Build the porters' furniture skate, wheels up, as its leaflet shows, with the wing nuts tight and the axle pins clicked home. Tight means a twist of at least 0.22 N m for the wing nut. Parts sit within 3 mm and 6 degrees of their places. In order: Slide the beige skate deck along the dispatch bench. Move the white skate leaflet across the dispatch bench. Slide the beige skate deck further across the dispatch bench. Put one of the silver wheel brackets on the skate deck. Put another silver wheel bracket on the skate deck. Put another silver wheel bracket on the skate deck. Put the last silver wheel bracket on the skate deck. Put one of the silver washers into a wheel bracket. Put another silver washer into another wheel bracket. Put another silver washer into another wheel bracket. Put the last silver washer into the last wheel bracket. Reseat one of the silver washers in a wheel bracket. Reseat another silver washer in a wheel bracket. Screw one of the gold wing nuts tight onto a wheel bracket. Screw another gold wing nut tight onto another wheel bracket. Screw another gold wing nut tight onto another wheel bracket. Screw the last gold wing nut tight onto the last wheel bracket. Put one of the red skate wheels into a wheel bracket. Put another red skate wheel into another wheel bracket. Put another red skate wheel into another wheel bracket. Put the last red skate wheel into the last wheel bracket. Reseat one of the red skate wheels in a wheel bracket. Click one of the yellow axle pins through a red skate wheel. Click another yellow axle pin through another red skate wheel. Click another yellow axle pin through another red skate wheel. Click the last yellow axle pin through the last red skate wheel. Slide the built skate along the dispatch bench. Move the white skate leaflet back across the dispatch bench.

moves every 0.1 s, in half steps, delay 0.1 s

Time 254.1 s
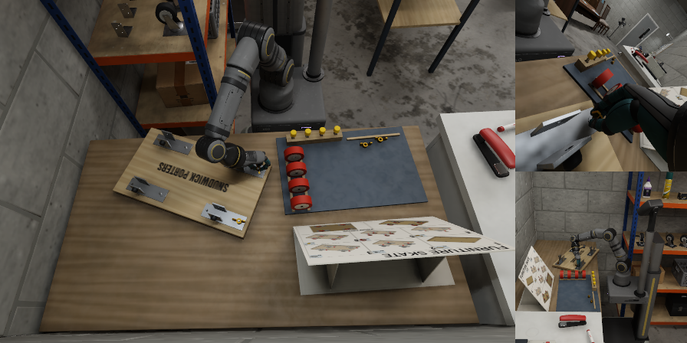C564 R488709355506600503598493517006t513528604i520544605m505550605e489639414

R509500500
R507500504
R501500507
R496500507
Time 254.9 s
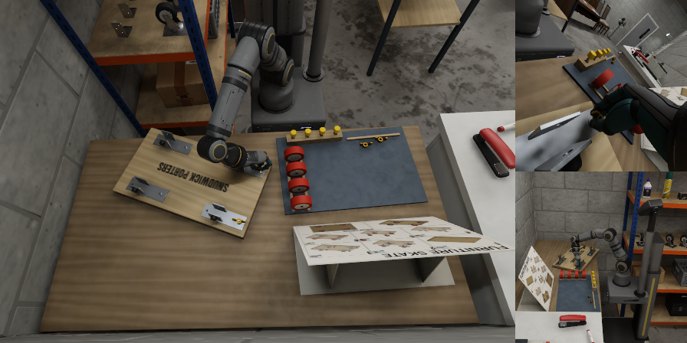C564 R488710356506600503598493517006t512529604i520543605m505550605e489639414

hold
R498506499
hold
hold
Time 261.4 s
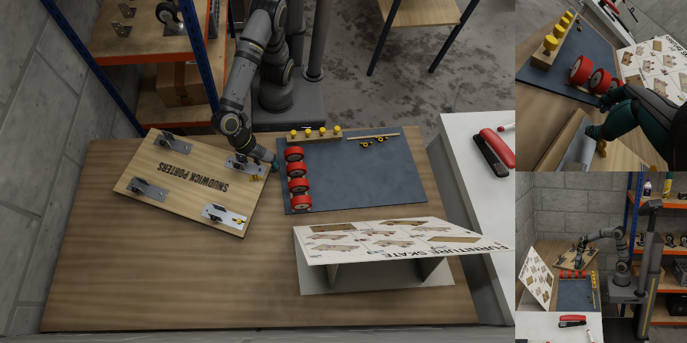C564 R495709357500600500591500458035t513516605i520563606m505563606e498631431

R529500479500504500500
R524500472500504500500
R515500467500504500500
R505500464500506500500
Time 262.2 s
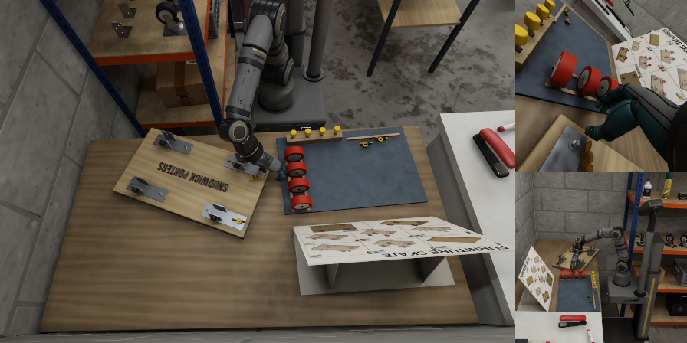C564 R498709349499600500589501454035t513516605i520563606m505563606e497632427

R465500489500506500500
R464500499
R466500509500506500500
R470500518
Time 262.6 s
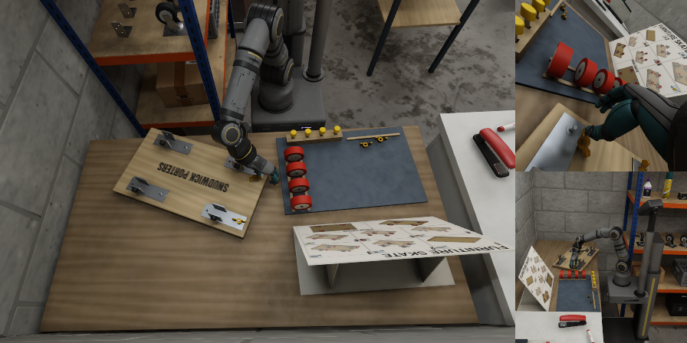C564 R493709347500600500588500452035t513516605i520563606m505563606e495633424

R477500526500504500500
R486500531500504500500
R496500534500504500500
R505500534500504500500
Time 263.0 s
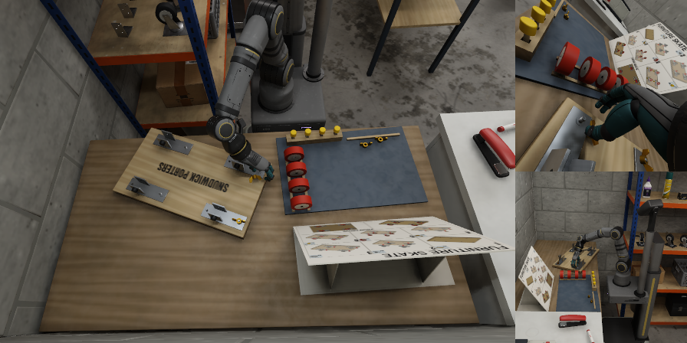C564 R490709352500600500586500450035t513516605i520563606m505563606e496632428

R516500531500504500500
R524500524500504500500
R531500514500504500500
R534500504501504498500
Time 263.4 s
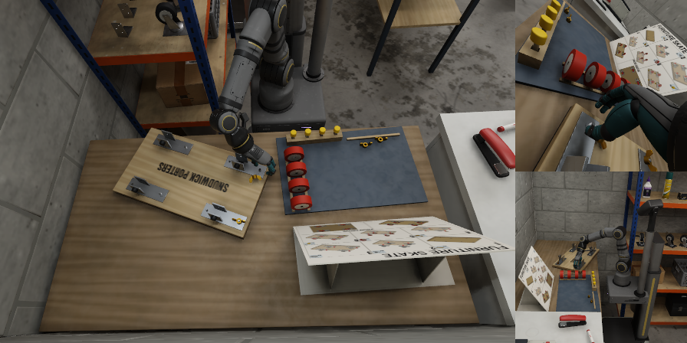C564 R492709356500600500585500448035t513516605i520563606m505563606e497631431

R534500495501504498500
R532500485500504500500
R526500475500506500500
R518500469
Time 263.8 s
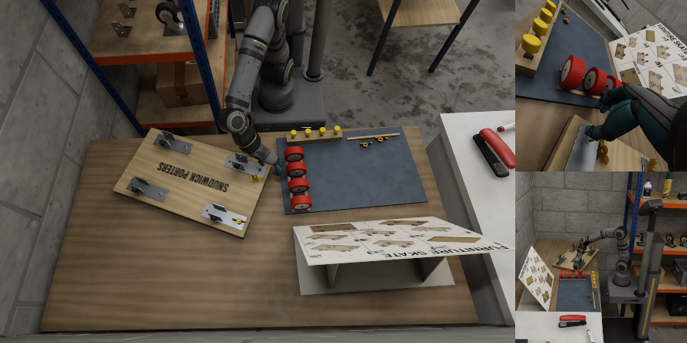C564 R497709354500600500584500446035t513516605i520563606m505563606e499630433

R508500463500506500500
R499500463
R489500465500504500500
R480500469500504500500
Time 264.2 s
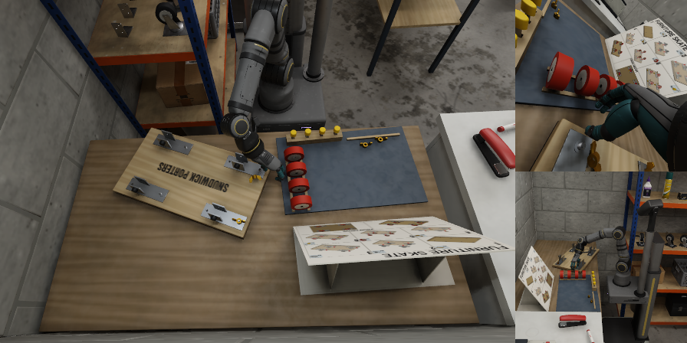C564 R498709350500600500583500444035t513516605i520563606m505563606e498631430

R472500476500504500500
R465500484500504500500
R464500495500504500500
R463500506500504500500
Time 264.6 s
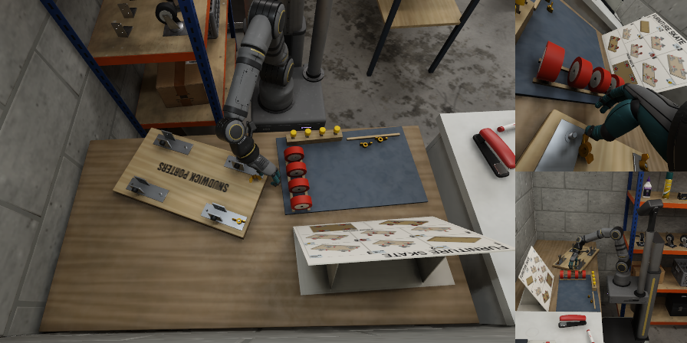C564 R494709346500600500582500442035t513516605i520563606m505563606e497632427

R468500515500506500500
R472500524
R482500529500506500500
R492500532
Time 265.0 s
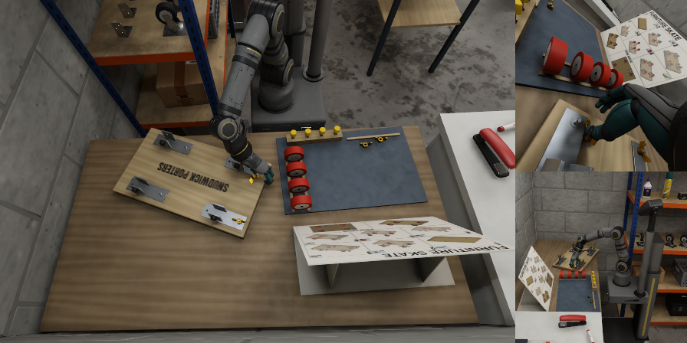C564 R490709349500600500580500440035t513516605i520563606m505563606e496632427

R504500531500504500500
R512500529500504500500
R512500520
hold
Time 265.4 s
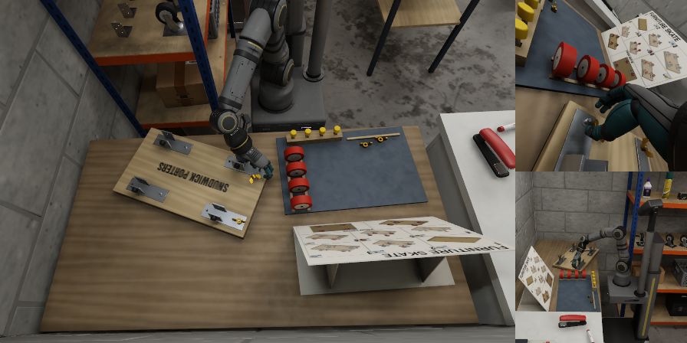C564 R490709354500600500579500438035t513516605i520563606m505563606e498631432

hold
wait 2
R498494499
R498488499
R498480499
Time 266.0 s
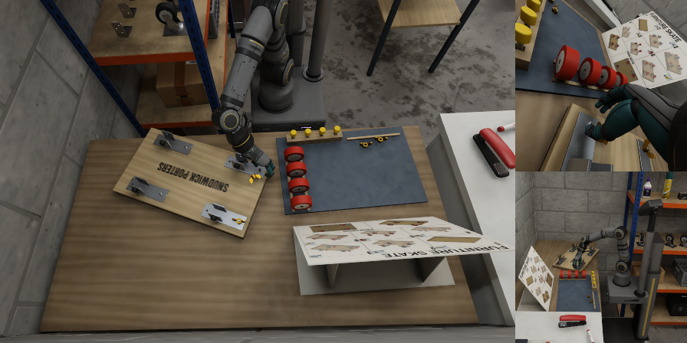C564 R491709354500600500579500438035t513516605i520563606m505563606e498630433

R500474500
R500476500
hold
hold
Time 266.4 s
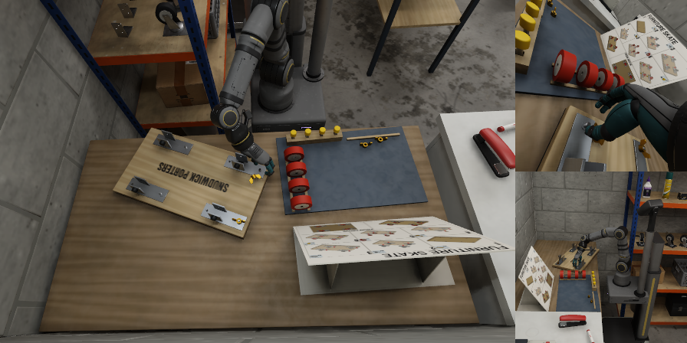C564 R491706354500600500579500438035t513516605i520563606m505563606e499630434

hold
hold
R489478490504516505500i500499500m500499500
R479460480509532509500t500505499i500497499m500497499
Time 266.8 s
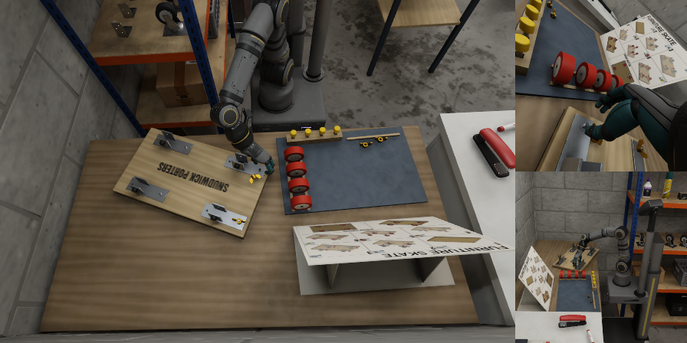C564 R491705354500600500578500438035t513516605i520563606m505563606e499630434

R467462469515552515500t500502500i500498500m500498500
R459482463518560516500t500505499i500497499m500497499
R465514468517552516500t500499500i501500500m500501500
R475538478511536510500m500501500
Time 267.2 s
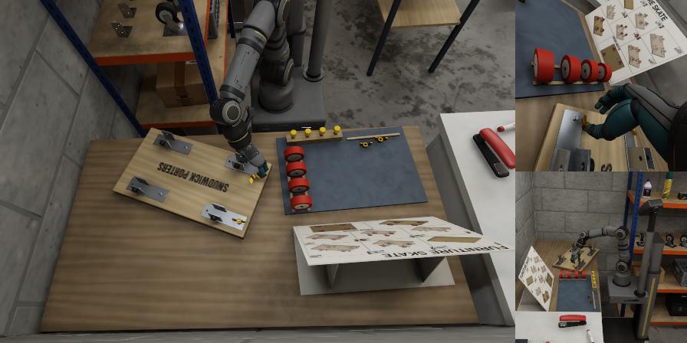C564 R486700351494599509561510421028t513519604i520560605m505560605e500630435

R488540489i500501500
hold
hold
hold
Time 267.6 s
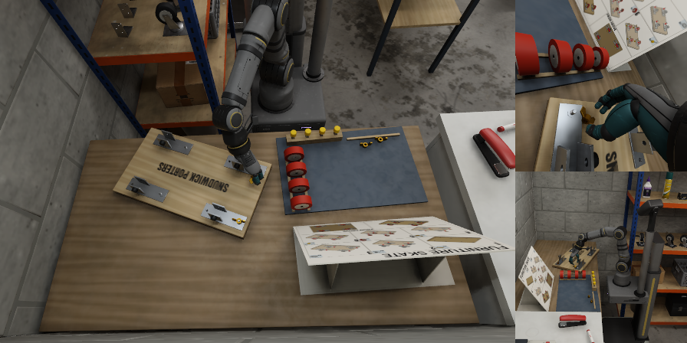C564 R484706349492599513551515415031t513518604i520561605m505561605e499631432

hold
hold
R500514500500494500500
R502528501500488500500
R502538501502486501500
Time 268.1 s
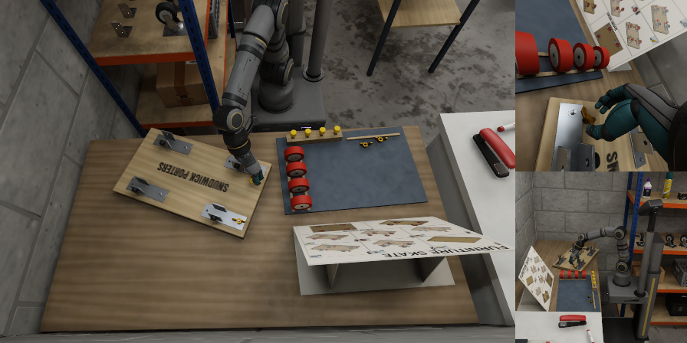C564 R484706349492599513551515415031t513518604i520561605m505561605e499631432

R502536501
R502526501
hold
hold
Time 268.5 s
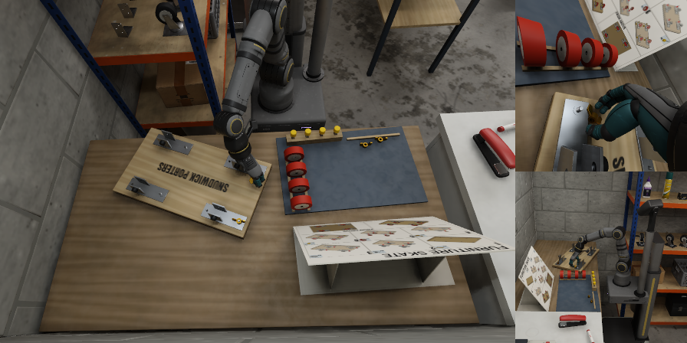C564 R484711349491599513556516419031t513518604i520561605m505561605e498631430

hold
hold
R499500497500498500500t500502500i500498500m500497500
Rt500504500i500496500m500495500
hold
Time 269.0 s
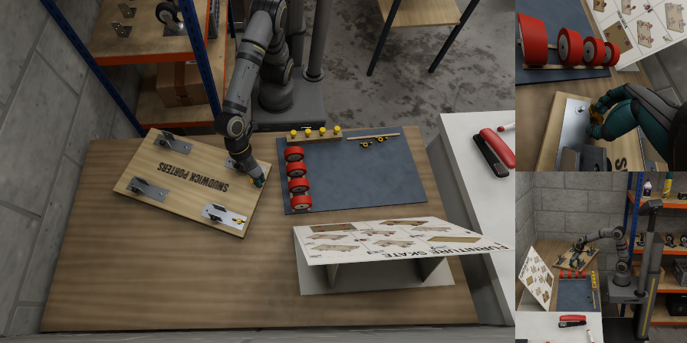C564 R484712349491599513556516419030t513518604i520561605m505561605e498631429

Rt500504500i500496500m500495500
R500500500t500503500i500496500m500495500
Rt500503500i500496500m500495500
Rt500503500i500496500m500495500
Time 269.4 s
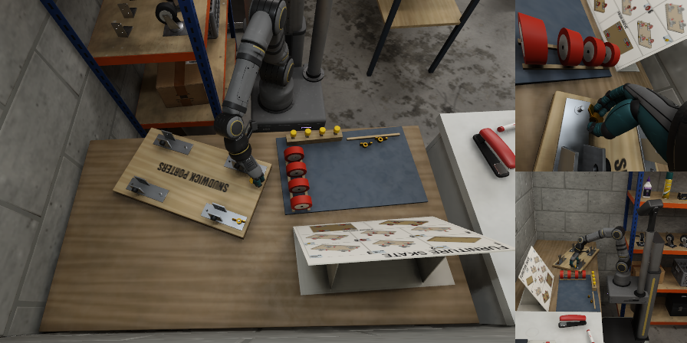C564 R484712349491599513557516419020t513522604i520556605m505554605e497631429

Rt500503500i500496500m500495500
Rt500503500i500496500m500495500
Rt500499500i500501500m500495500
Rm500494499
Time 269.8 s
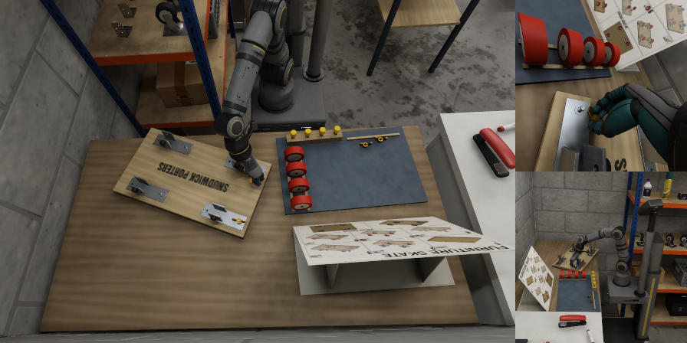C564 R484712349491599513557516419013t513525604i520551605m505549606e497631429

Rt500502500i500499500m500499499
Rt501507499i500496500m500499499
Rt501508498i500495499m500500499
R499500497500504500500t501506499
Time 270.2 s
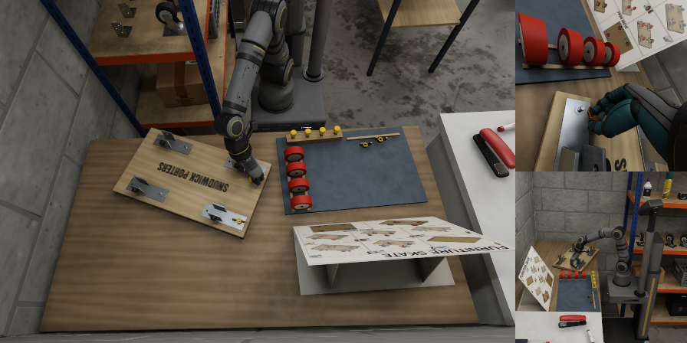C564 R484712349491599513557516419012t512525604i520552606m505547605e497631429

R494498490500518500500
R487498477500534500500m500498499
R481498467500548500500i499498500
R479498462498556499500
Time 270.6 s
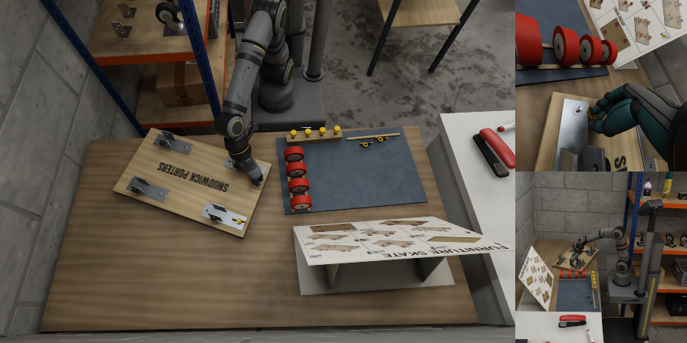C564 R483712347492599514549516414009t513526604i520549605m506547605e498631429

R476498460498560499500
R477500458498560499500t500505499i500498499m499496499
R477500458500562500500
R477500458500562500500
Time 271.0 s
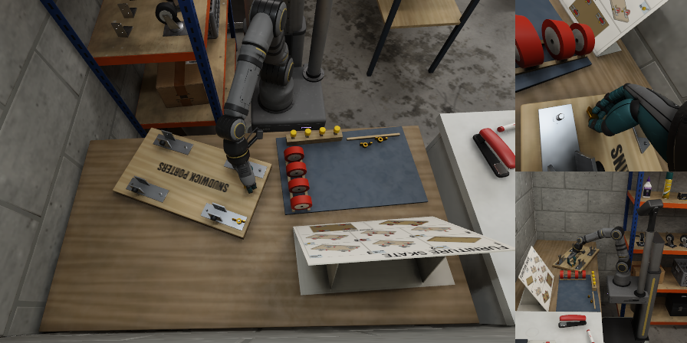C564 R480712342497599515521515403008t513527604i519549605m505547605e498632427

R477500458499562502500
R477500458499562502500
R477500458499562502500
R477502461500560500500m500497499
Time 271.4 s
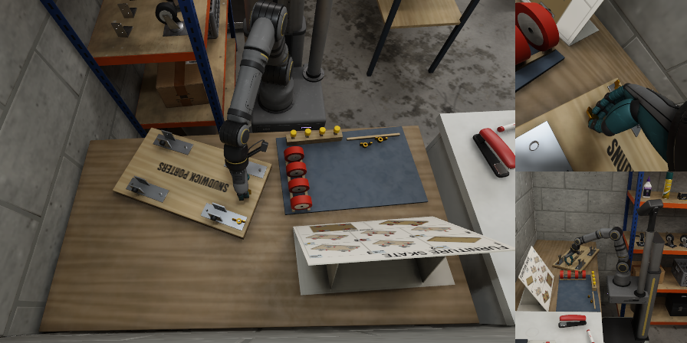C564 R477712336501599516493516401009t513527605i519548605m505547606e498633424

R482502470497544501500
Ri500499500
hold
R497502496500504500500t499507498i500498500m500497499
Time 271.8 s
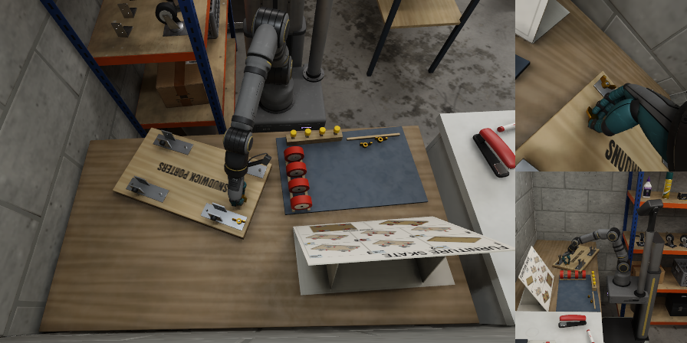C564 R474712332505599514468515406008t513527605i519548605m506546606e499634420

Rm500496499
Rt499508498
hold
Rt499506499m499498499
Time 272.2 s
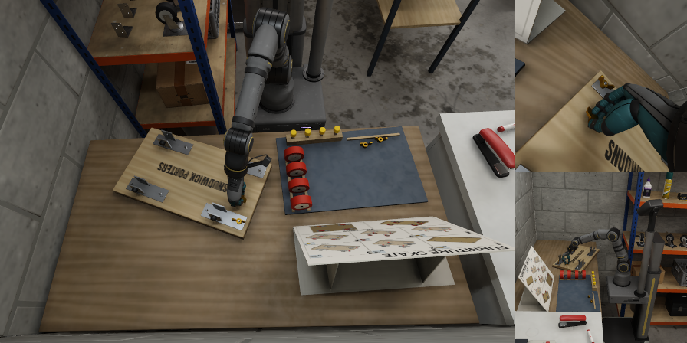C564 R474712331505599514466515407008t513527605i520548605m506545606e500634420

Rt500502500i500499500m500499500
Rt500499500i500501500m500501500
Ri500502500m500502500
Rt500498500i500503500m500503500
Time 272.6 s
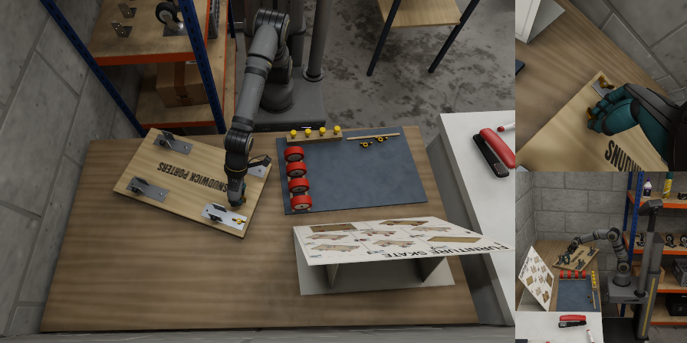C564 R474712331505599514466515407009t513525605i519548605m506546606e500634420

Rt500498500i500504500m500503500
R500498500t500494499i500506500m500507499
R500486500t500489499i500511500m500514499
R501470503t500484499i500515500m500518500
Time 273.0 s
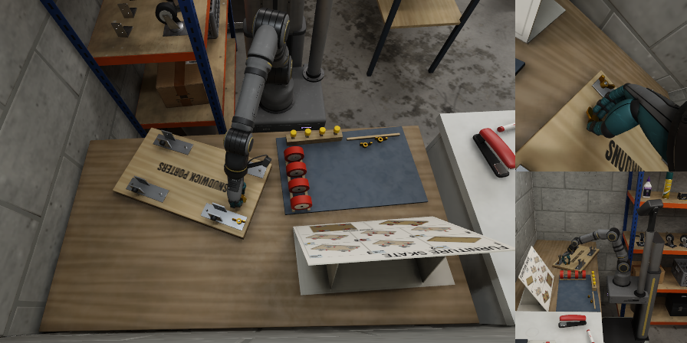C564 R474712331505599514466515407019t513521605i519553605m506552605e499634420

R505462516492500503500t500487500i500515500m500517500
R512462533487500504500t500493500m500510500
R517468550477500509500t500498500
R520476558475500509500
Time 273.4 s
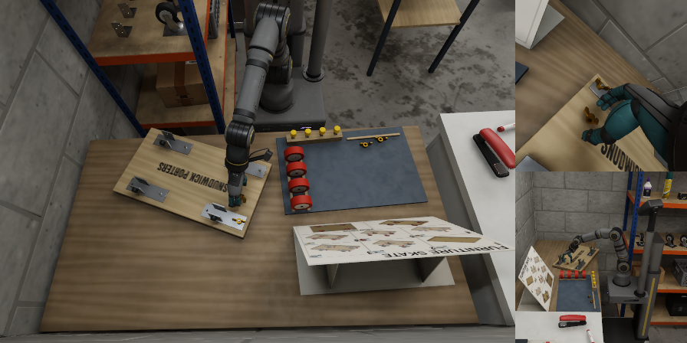C564 R475707334504599510466511407050t513507604i520569605m506570605e500633424

R516484547t500501500
R512492529489500503500
hold
hold
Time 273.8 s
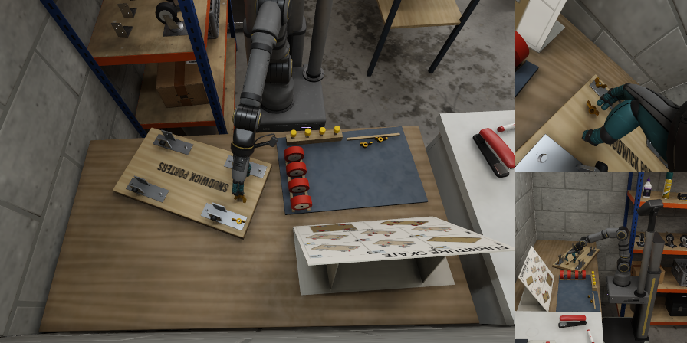C564 R477705340500600500466500406050t513508604i520570605m506571605e502630436

hold
hold
R503516504500508500500
R505530507500516500500
R507534508500516500500
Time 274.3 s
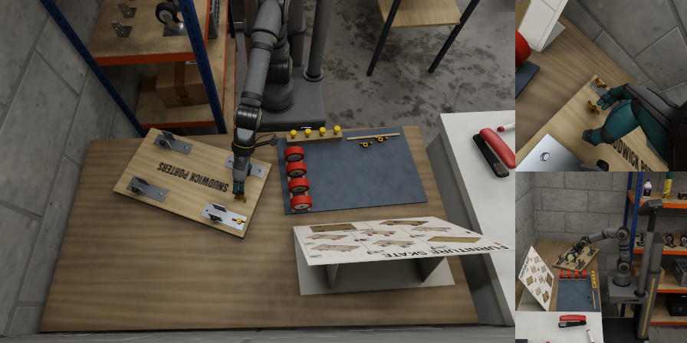C564 R478706341500600500464500407050t513508604i520570605m506571605e502630436

R504528505
R501518503
R500510500
R501504503
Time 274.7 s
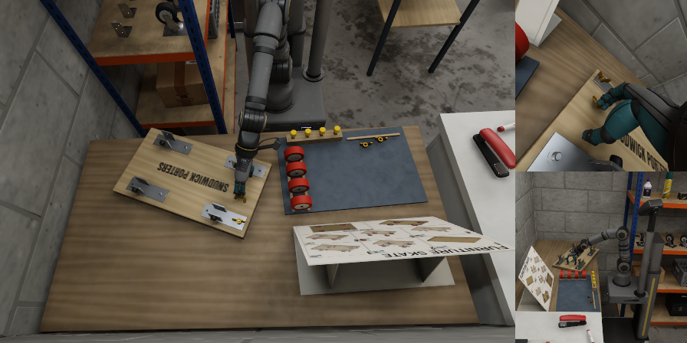C564 R478710342500600500459500409050t513508604i520570605m506571605e502630436

R503502506
R504500509
R505500512
R505500512
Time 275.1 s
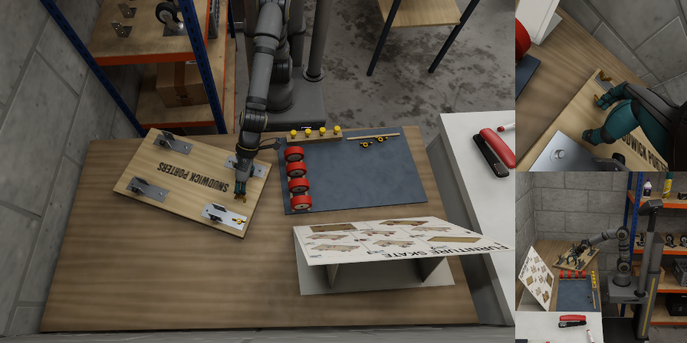C564 R479710342500600500459500409050t513508604i520570605m506570605e502630436

R504502513
R506504514
R506506514
R506508514
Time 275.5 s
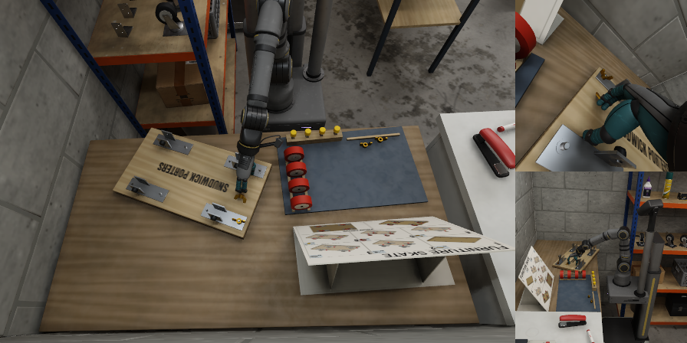C564 R480711345500600500459500409050t513508604i520570605m506570605e502629439

R508508515
R506508514
R505500512
R504480509
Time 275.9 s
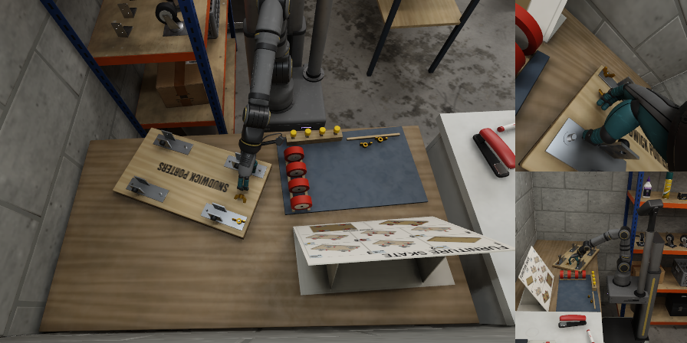C564 R481712347500600500459500409050t513508604i520570605m506570605e502629440

R502460505
R501462503
R500474500
hold
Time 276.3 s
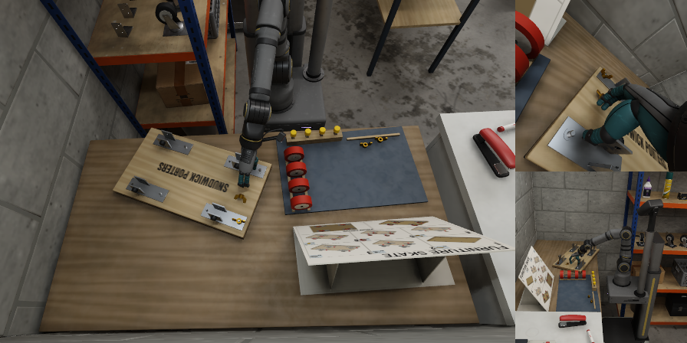C564 R481708348500600500459500409050t513508604i520570605m506571605e502629443

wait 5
R498500499
hold
R496500498
hold
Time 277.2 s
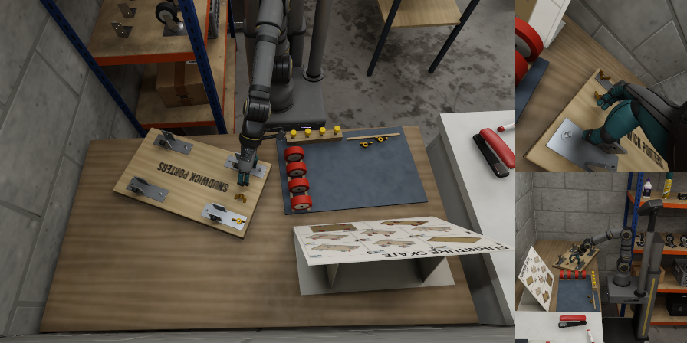C564 R481706348500600500459500409050t513508604i520570605m506571605e502629444

hold
hold
hold
R494502481500504500500
R489506465500506500500
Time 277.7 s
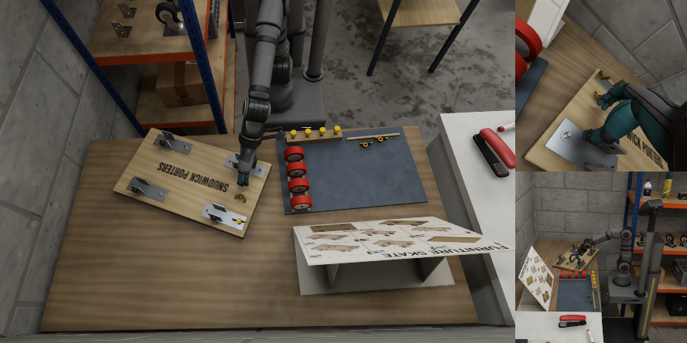C564 R481706348500600500459500409050t513508604i520570605m506571605e502629443

R486512459499508502500
R485518463
R491520475499504502500
R494520486
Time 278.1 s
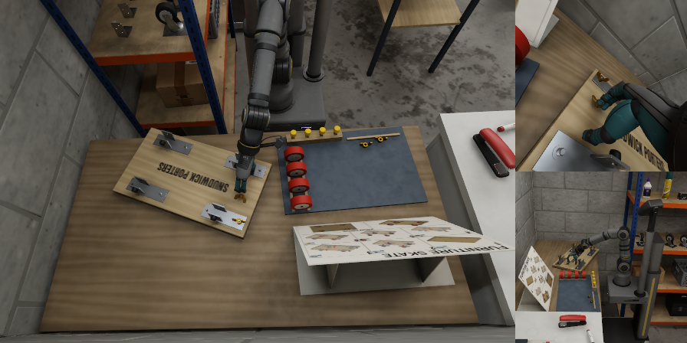C564 R479708342500600500456500410050t513508604i520570605m506571605e502629438

R497516494500502500500
hold
hold
hold
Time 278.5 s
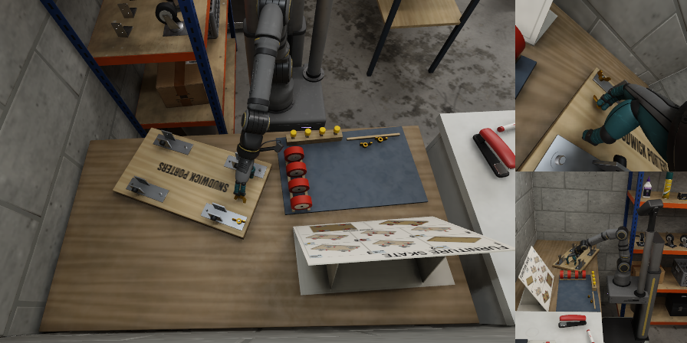C564 R479710341499600500455500411049t513508604i520570605m506570605e502630435

Ri501501500
Rm499501500
R500500500
R499492497
R499484497
R496480491
R493484487
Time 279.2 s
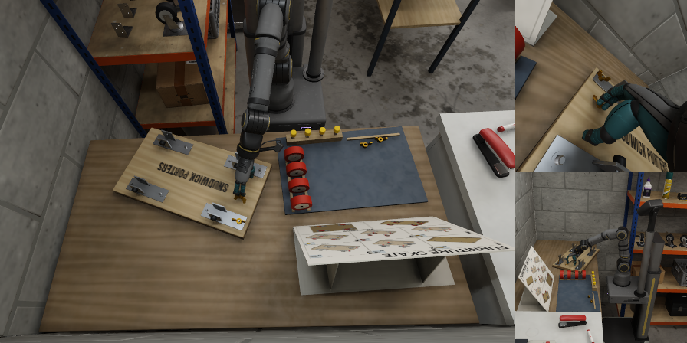C564 R479710341499600500455500411050t513508604i520571605m505571605e502630435

R492492485
R491500486
R494506490
R497510494
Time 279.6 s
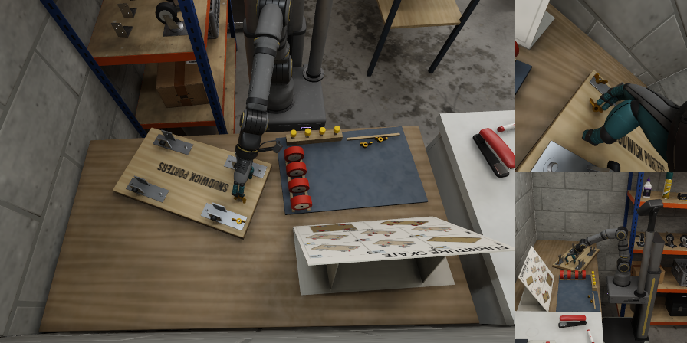C564 R478708339500600500455500411050t513508604i520571605m505571605e502630434

R499510497
R500508500
R503506504
R503504508
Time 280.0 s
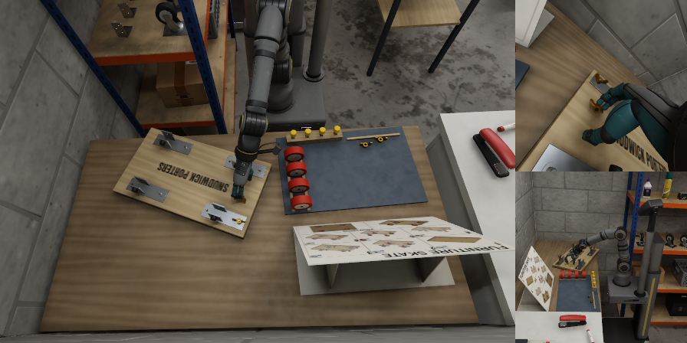C564 R477709339499600500455500411050t513508604i520571605m505571605e502630433

R505504512m501500500
R507504513
R507504513
R507502513
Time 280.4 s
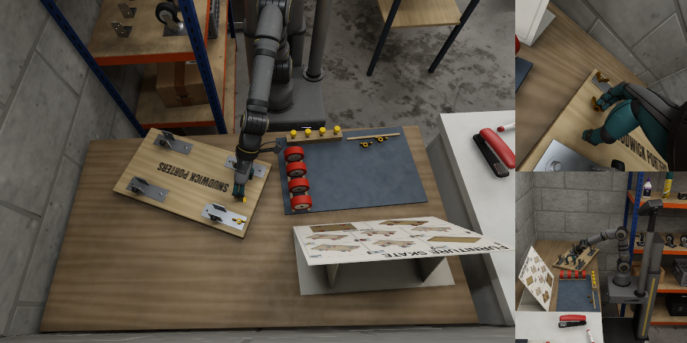C564 R478710341499600500455500411050t513508604i521571605m506571605e502630435

R507502513i499499500
R506504514m500499501
R506504514
R504506513i499498501m500499501
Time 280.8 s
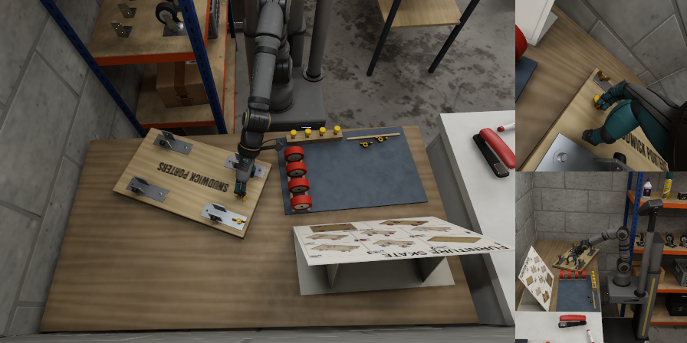C564 R479710342499600499455499411051t513508604i520572605m506571605e502630437

R504508513i499498501
R507508513m500500499
R506510514
R508508515
